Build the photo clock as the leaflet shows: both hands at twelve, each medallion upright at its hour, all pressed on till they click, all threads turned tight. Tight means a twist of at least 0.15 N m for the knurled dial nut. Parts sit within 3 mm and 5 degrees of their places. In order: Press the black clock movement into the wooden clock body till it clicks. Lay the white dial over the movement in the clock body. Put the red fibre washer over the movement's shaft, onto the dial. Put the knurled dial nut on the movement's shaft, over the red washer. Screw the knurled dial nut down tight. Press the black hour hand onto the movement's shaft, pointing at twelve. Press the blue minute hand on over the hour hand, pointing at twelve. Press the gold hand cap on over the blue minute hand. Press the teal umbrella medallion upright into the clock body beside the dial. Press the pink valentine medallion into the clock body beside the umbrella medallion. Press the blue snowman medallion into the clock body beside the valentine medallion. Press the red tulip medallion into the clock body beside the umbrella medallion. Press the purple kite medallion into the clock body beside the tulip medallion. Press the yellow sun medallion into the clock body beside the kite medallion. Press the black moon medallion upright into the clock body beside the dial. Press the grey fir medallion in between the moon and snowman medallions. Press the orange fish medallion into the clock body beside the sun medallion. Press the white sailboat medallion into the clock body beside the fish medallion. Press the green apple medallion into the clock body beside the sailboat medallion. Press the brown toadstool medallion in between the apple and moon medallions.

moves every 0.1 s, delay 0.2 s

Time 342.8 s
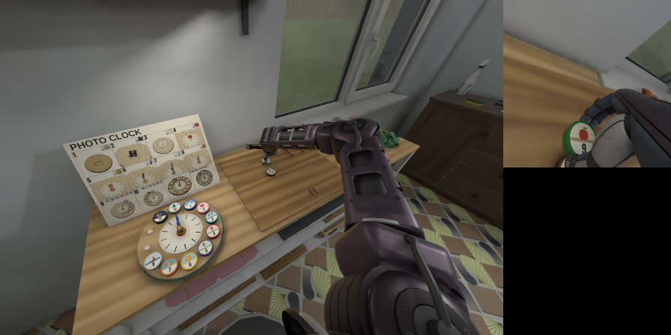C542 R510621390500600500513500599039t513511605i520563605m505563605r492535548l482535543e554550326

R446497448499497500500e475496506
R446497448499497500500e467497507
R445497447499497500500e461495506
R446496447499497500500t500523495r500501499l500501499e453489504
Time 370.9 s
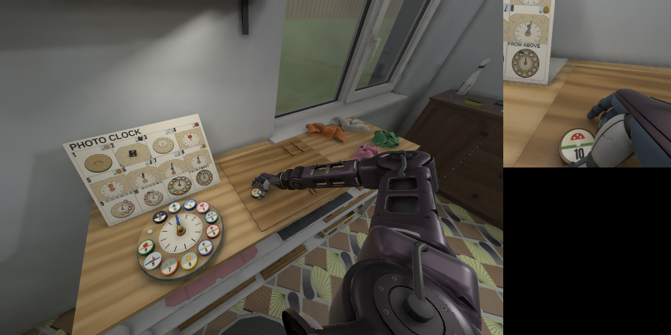C542 R503633361441579482468499595045t513500605i512579606m506537562r491534555l482533550e580562312

R499484498501496497500e503492497
R499488498502490494500
R497491498503486492500
R496493498504482491500
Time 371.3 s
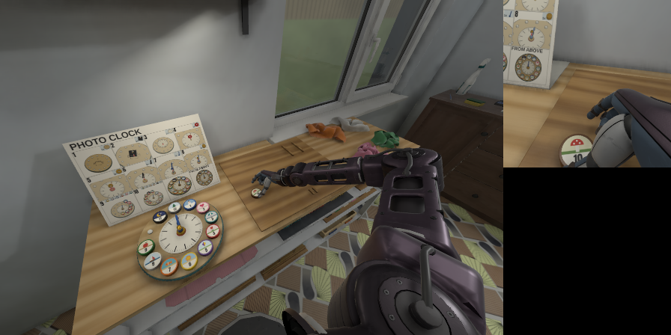C542 R503628361445581480463498593045t513500605i512579606m506537562r491534555l482533550e581560312

R496493497508474487500
R496494496512466484500
R496493496516462483500
R497494496518462484500
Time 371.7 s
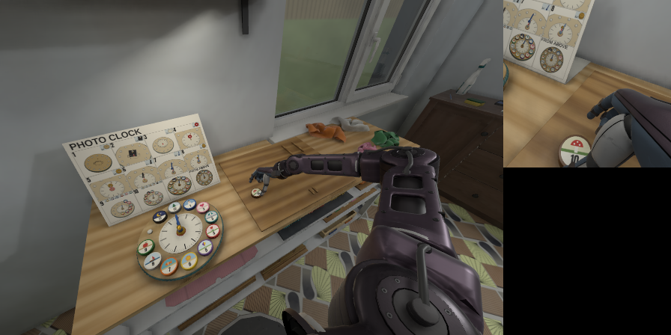C542 R503626360467591474435498576045t513500605i512579606m506537562r491534555l482533550e578560313

R497494495520462486500
R498494495520464489500e492495506
R499496496516471493500
R499497497512479496500
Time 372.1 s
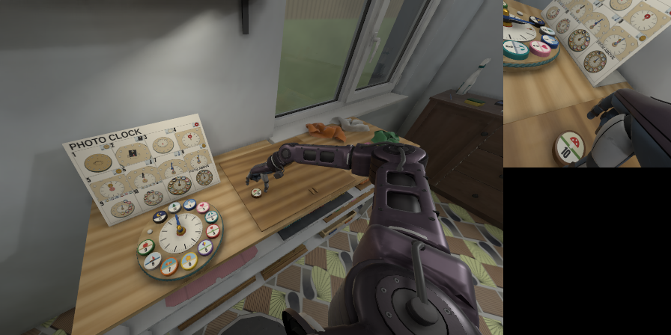C542 R503624359495599490406499534045t513500605i512579606m506537562r491534555l482533550e575560316

R500499497506489498500
hold
hold
hold
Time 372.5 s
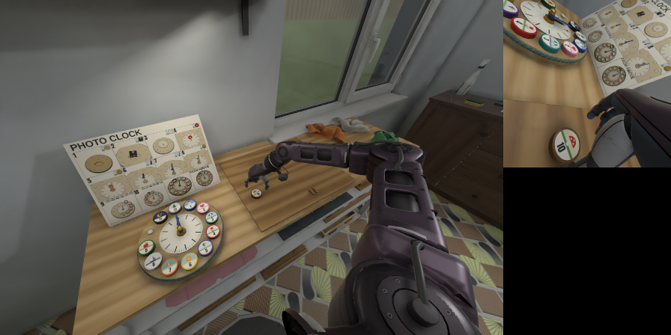C542 R503624358500600500401500516045t513500605i512579606m506537562r491534555l482533550e574560316

Rm500500501
Rt500497500i502503500m499501511
Rt500493500i505507500m498512530
Rt500491499i506509499m499537540
Rt500493499i505507499m501546530
Ri503503499
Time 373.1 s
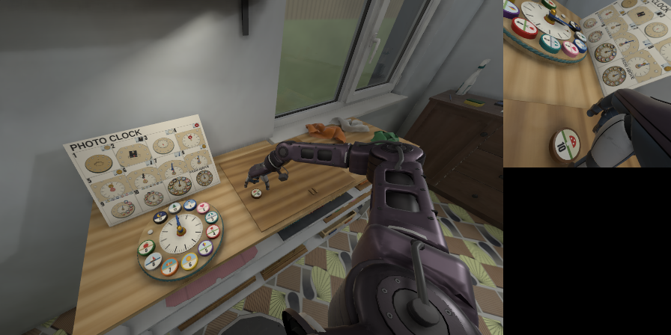C542 R503624358500600500401500516061t513493604i517586605m504548593r491534555l482533550e574560316

Rm501522501
hold
hold
Rt500501501i500501500m500499500
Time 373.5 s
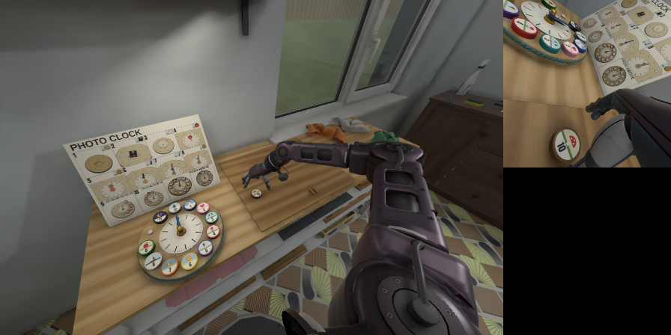C542 R503624358500600500401500516080t513490603i520587605m505588605r491534555l482533550e574560316

R499501500500497500500t500509501i500490500m500488500
R498503501500494500500t500510501
Rt500506502i500499500m500498500
Rt500521502i500494501m500493500r500500498l501500498
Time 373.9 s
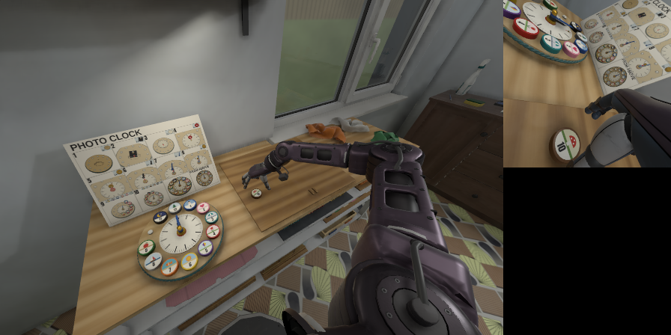C542 R503625359500600500401500512071t513495604i519578606m505579605r491534555l482533550e573560317

Rt500504500i500499500m500498500r501500500l501500500
Rt500508500i500491500m500490499r500500499l501500499
Rt500488498i500501499m500501500r500500501l500500501
Rt500503500i500498500m500497500
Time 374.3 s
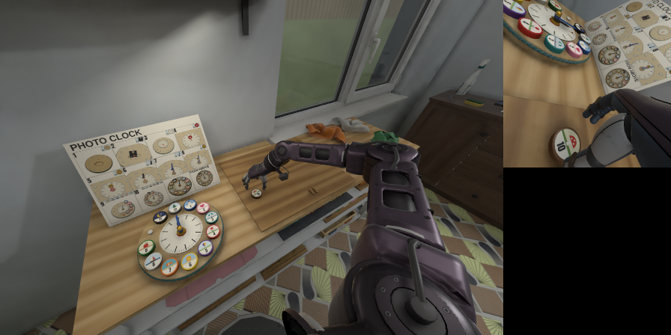C542 R503625359500600500401500511055t513507606i519575606m505575605r492534555l482533550e573561317

Rt500495498i500504499m500504500
R501500500t500498499
hold
hold
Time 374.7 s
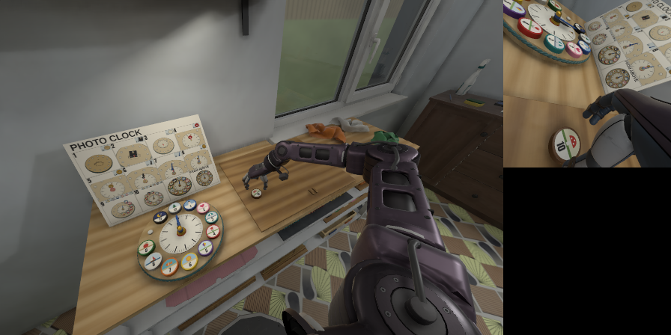C542 R503625359500600500401500511060t513503605i520576605m505575605r492534555l482533550e573561317

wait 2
R499509497t500504500i500495501m500496501
R499518495500499500500
R499522495t499500500i500499500m500499500
R499517498t500510500i500495500m500495499r500500499l500500499
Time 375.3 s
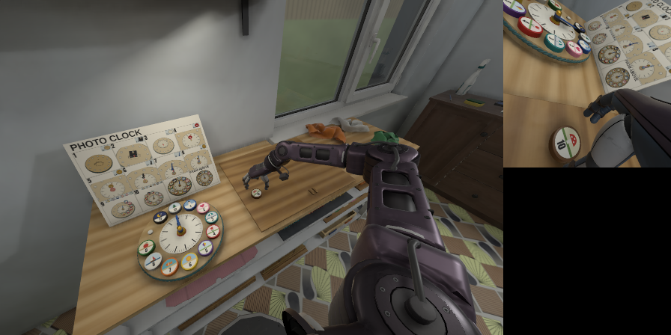C542 R503628359500600500401500510059t513503605i520575605m505575605r492534555l482533550e573562317

R499510499t500502500i500499500m500499500r500500501l500499500
Rt501511499i500496500m500494499r500500499l500500499
Rt500497500i500501500m500502501r500500501l501500500
Ri500502500m500502500
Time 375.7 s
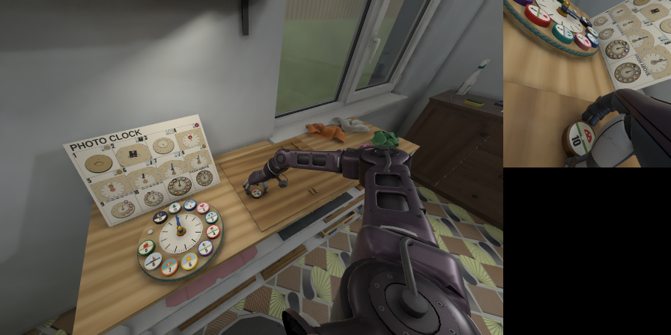C542 R503634358500600499400500510049t513509605i520571606m505571605r492534555l482533550e572564317

Rl500500501
Rt500504500i500496500m500495500
Rt500504500i500497500m500495501
Ri500496499m500495500
